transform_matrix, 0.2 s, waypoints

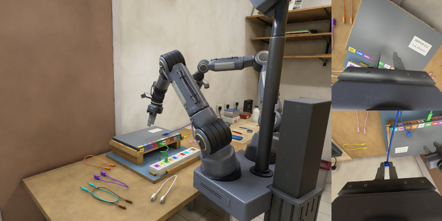R 547 -48 350, 47 14 -87, -22 97 3, 12. L 569 195 209, 20 16 -97, 60 -80 -1, 36. Base. Camera -485 773 543, 82 -53 -21, -54 -84 2
right matrix: -0.856 -0.221 0.467 0.547 -0.177 0.975 0.136 -0.048 -0.485 0.034 -0.874 0.350; gripper: 0.012
left matrix: 0.775 0.598 0.203 0.569 0.577 -0.801 0.159 0.195 0.257 -0.006 -0.966 0.209; gripper: 0.036
base: 0.000 0.000 0.000

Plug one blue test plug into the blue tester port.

right matrix: -0.920 -0.150 0.361 0.534 -0.136 0.989 0.062 -0.079 -0.366 0.008 -0.930 0.314; gripper: 0.000
left matrix: 0.557 0.816 0.153 0.577 0.789 -0.577 0.209 0.148 0.259 0.005 -0.966 0.209
